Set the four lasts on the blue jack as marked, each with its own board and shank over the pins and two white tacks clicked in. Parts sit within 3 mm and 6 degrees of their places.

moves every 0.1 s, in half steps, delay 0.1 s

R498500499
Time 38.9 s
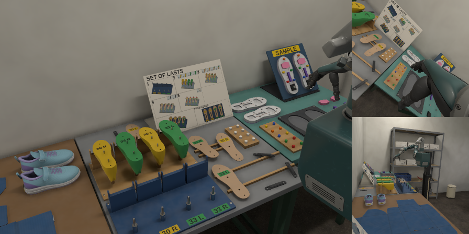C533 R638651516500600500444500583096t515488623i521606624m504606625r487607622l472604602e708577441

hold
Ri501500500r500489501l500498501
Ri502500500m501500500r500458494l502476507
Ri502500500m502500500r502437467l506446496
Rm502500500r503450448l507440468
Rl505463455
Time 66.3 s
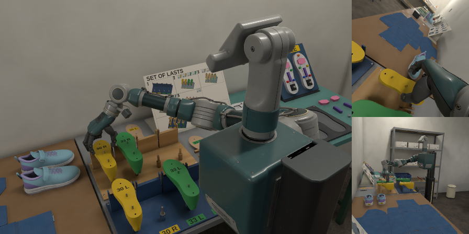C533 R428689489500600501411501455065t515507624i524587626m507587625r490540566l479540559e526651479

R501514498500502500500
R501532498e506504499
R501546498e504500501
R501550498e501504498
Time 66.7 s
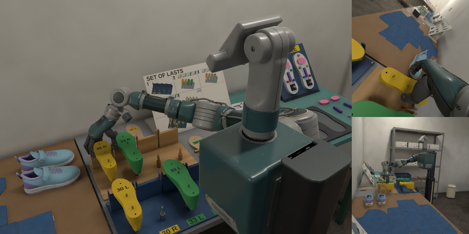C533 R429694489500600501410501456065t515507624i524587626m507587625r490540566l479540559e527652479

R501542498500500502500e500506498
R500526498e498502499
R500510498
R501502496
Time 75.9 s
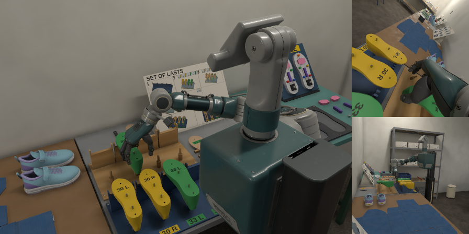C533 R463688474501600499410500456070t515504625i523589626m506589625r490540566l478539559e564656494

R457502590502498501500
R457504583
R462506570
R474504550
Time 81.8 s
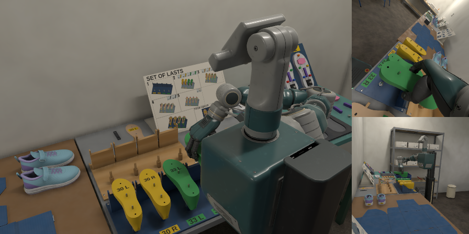C533 R522684466501600501410501456054t515510624i523578625m506581625r490543556l478541551e621646486

R505540495
R500520498500500498500
hold
R499496496
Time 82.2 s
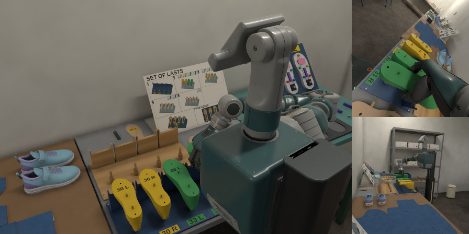C533 R524692465502600500411502455054t515510624i523578625m506581625r490543556l478541551e625648483

hold
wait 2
R499498496
R499504496
R499508496498500500500
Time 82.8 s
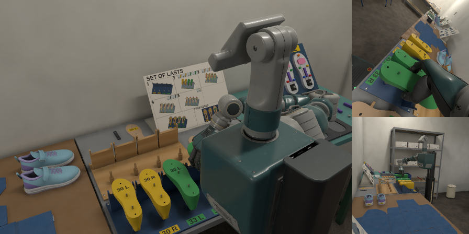C533 R524692465502600500411502455054t515510624i523578625m506581625r490543556l478541551e624648483

R499508496
R499508496t501541490
R499508496
R499506496
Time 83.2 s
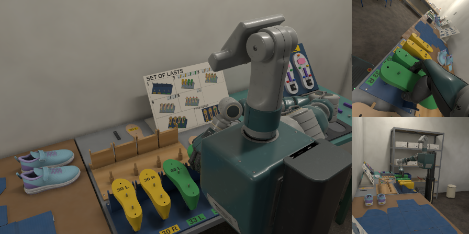C533 R524695465502600499411501455054t515510624i523578625m506581625r490543556l478541551e625649483

R499506496
R500508498
R500510498
R500508498
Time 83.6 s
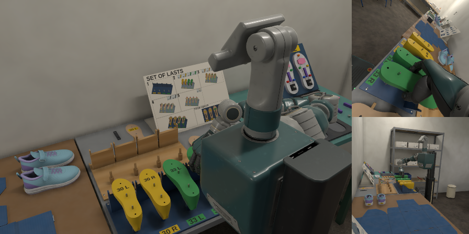C533 R524697465502600499411501455054t513510624i523578625m506581625r490543556l478541551e625649482

R499508496t504541489
R499508496
R500508498
R500508498
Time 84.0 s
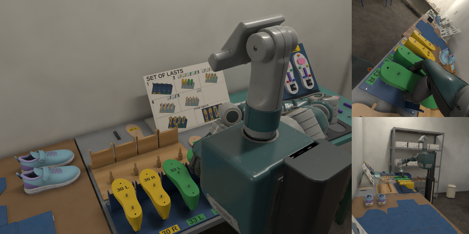C533 R524700464502600499411501455054t514510624i523578625m506581625r490543556l478541551e625650482

R500508498
R499508496
R499504496
hold
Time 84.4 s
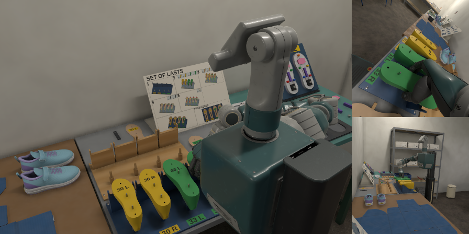C533 R524702465502600499411501455054t514510624i523578625m506581625r490543556l478541551e625651482

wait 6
R500500498t503532494i499483497m500484496
Rt501511499i500494499m500494499
Rt500499500i500501500m500501500
Rt500499500i500501500
Rt500499500i500502500m500502500
Rt500499500i500502500m500502500
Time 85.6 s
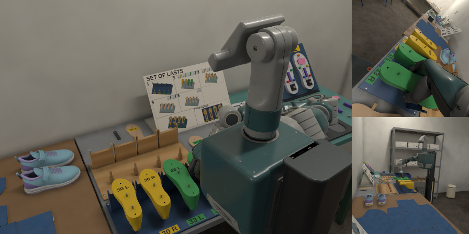C533 R524702465502600499411501455059t514507624i524580625m506582625r490543556l478541551e625651482

Rt500495499i499505500m500505500r500499501l500499501
Rt500497500i500506500m500506500r500500503
R499496496t501500500i500504500m500504500r500499505l501498505
R499482496m500499500r500497505l501499504
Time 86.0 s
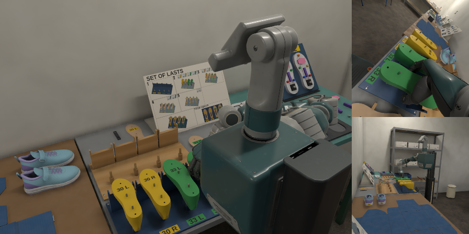C533 R524702465502600499411501455068t514504624i523586625m506588625r490543558l478540552e625651482

R499466496t500503500r500498505
R500450498t500502500r500499504l500500502
R500442498
R499450496r500500502l500500502
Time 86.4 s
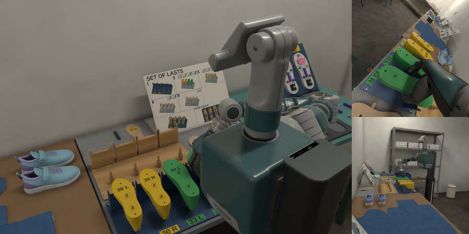C533 R524694465502600499411501455065t515507624i523586625m506586625r490540564l478539556e625649482

R499466496r500500502
R500482498l501500502
hold
hold
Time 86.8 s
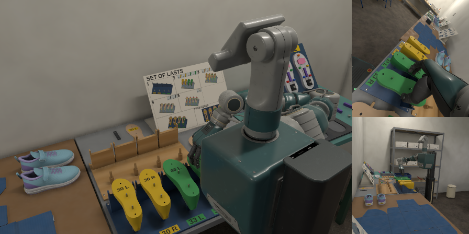C533 R524688465502600499411501455065t515507624i523586625m506586625r490540566l479539558e624647484

Rl500500501
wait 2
B500497500
B498489500
B497478500
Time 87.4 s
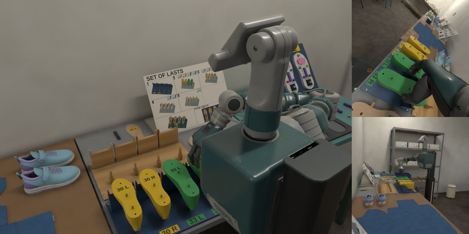C533 R524688465502600499411501455065t515507624i523586625m506586625r490540566l479539560e625647484

B495468500
B494460500
B494458500
B495459500
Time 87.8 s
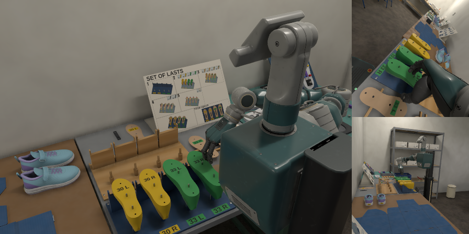C533 R538688471502600499411501455065t515507624i523586625m506586625r490540566l479539560e637647489

B495465500
B496473500
B498484500
hold
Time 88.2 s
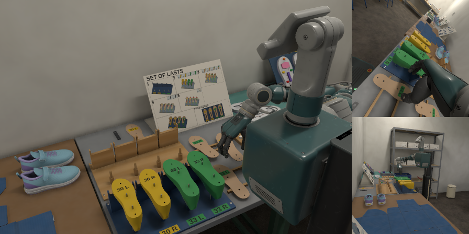C533 R552688478502600499411501455065t515507624i523586625m506586625r490540566l479539560e650647496

hold
hold
hold
hold
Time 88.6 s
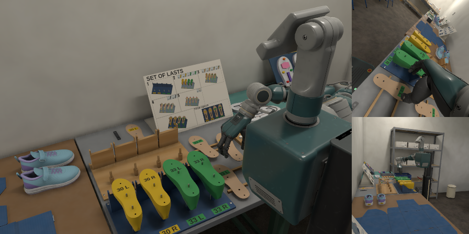C533 R551688477502600499411501455065t515507624i523586625m506586625r490540566l479539560e651647497

hold
hold
hold
R499518494t500499500i500502500m500502500
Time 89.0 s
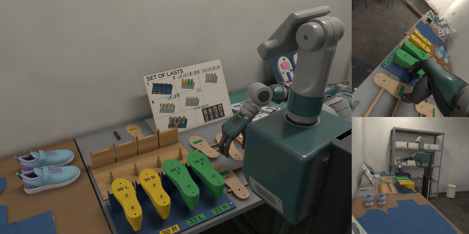C533 R551688478502600499411501455065t515507624i523586625m506586625r490540566l479539560e652647497

R498538492
R498562492500500502500
R498578490501500504500t500499500
R498586486
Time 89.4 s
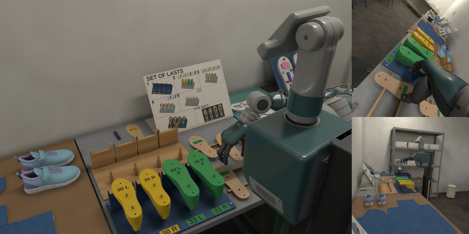C533 R551698477501600499411500455067t515506624i523588625m506588625r490540566l479539560e652650495

R499580488503500503500
R500562492
R499540494
R499518494
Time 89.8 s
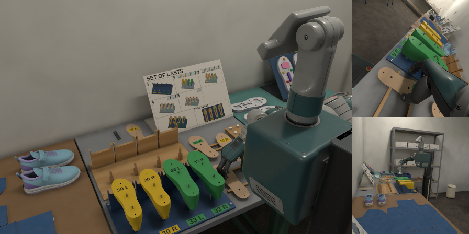C533 R551714475499600500411499455067t515506624i523588625m506588625r490540566l479539560e652656493

hold
R500500498
hold
R500502498
R500510498
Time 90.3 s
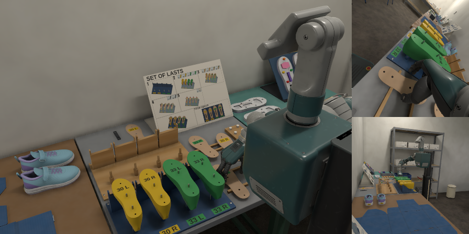C533 R551715475499600500411499455067t515506624i523588625m506588625r490540566l479539560e652657492

R498520499
R498528499
R499532496
R499528496
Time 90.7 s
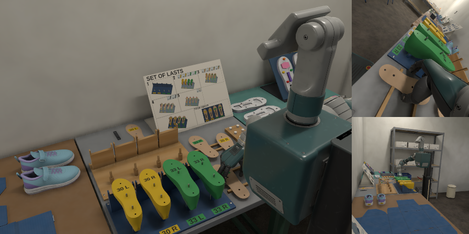C533 R550720475499600500411499455067t515506624i523588625m506588625r490540566l479539560e652658492

R499518496
R500508498
hold
hold
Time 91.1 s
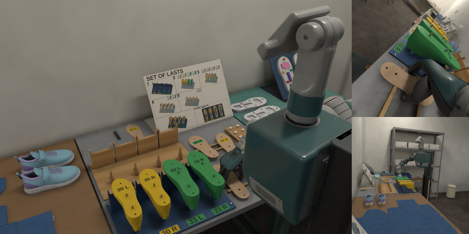C533 R550724475499600500411499455067t515506624i523588625m506588625r490540566l479539560e651660491

Rt500504500i500498500m500497500
Rt500506500i500496500m500495500
Rt500506500i500495500m500495500
Rt500505500i500495500m500495500
Rt500505500i500495500m500495500
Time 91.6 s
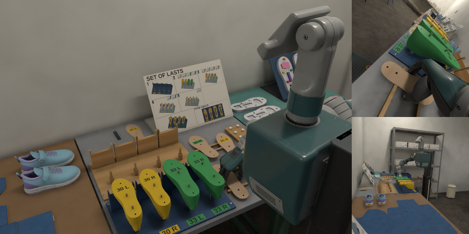C533 R550724475499600500411499455058t515511624i523584625m506583625r490540566l479539560e651660491

Rt500499500i500495500m500501500
Rt500499500i500495500m500501500
Ri500495500
Rt500505500i500499500m500497500
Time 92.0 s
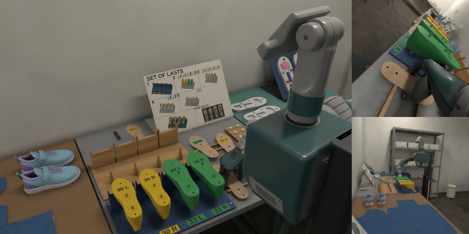C533 R550724475499600500411499455056t515510624i523578626m506583625r490540566l479539560e651660491

Rt501511500i500499500m500495500r500500497l500500498
Rt501515499i500497499m500494499l501500497
Rt501512499i500495499r500500497
Rt500512499i499493499m500493499r500500497l501501497
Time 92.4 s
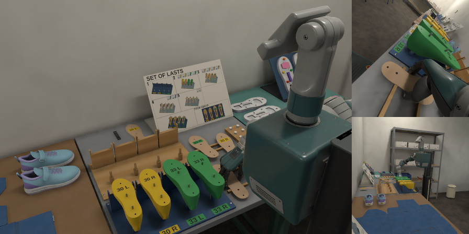C533 R550724475499600500411499455053t515513624i524579625m506582625r490540564l479539557e651660491

Rr500500497
Rr500500497l500500498
R499498496r500500497l500500498
R499488496
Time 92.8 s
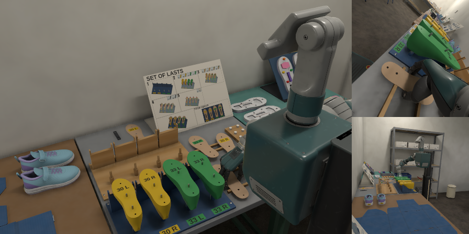C533 R550724475499600500411499455052t515513625i523578625m507582625r490540560l479540554e651660491

R500472498t501512499r500501497l500501498
R500450498
R500430498
R500412498r500501499l500501499
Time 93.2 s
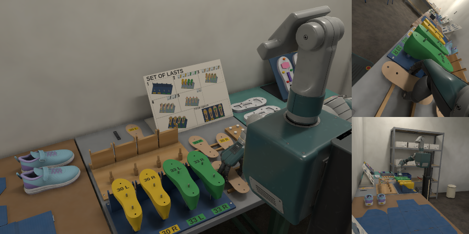C533 R550716475499600500411499455052t515513625i523578625m507582625r490541557l478541552e652658492

R495402495
R478406487500500500500
R458420480r499501499e457496532
R434438469
